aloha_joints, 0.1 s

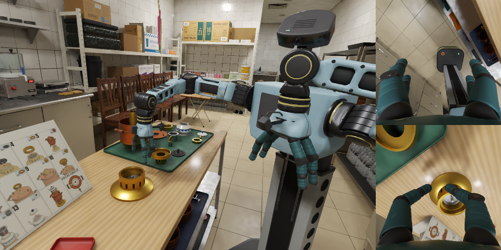R joints 105 58 -112 92 -84 77 118, 521 -319 122, 6 1 -100, -7 100 0, 23, tips 19 -19 131, 19 20 131, -19 66 131, -19 -66 131. L joints 124 59 -97 123 -64 98 -25, 361 195 284, 0 0 -100, 0 -100 0, 112, tips 19 66 131, 19 -66 131, -19 -66 131, -19 66 131. Torso joints 672. Base. Camera 765 452 510, -48 -82 -31, -87 49 5
[2.157, 1.031, -1.699, 2.151, -1.111, 1.718, -0.434, 1.00, 0.019, 0.066, 0.131, 0.019, -0.066, 0.131, -0.019, -0.066, 0.131, -0.019, 0.066, 0.131, 1.826, 1.011, -1.959, 1.603, -1.469, 1.342, 2.060, 0.21, 0.019, -0.019, 0.131, 0.019, 0.020, 0.131, -0.019, 0.066, 0.131, -0.019, -0.066, 0.131, 0.672, 0.000, 0.000, 0.000]

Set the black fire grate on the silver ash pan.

[2.157, 1.029, -1.700, 2.151, -1.112, 1.718, -0.433, 1.00, 0.019, 0.066, 0.131, 0.019, -0.066, 0.131, -0.019, -0.066, 0.131, -0.019, 0.066, 0.131, 1.868, 1.303, -1.971, 1.870, -1.547, 1.357, 1.842, 0.21, 0.019, -0.020, 0.131, 0.019, 0.020, 0.131, -0.019, 0.066, 0.131, -0.019, -0.066, 0.131, 0.672, 0.000, 0.000, 0.000]
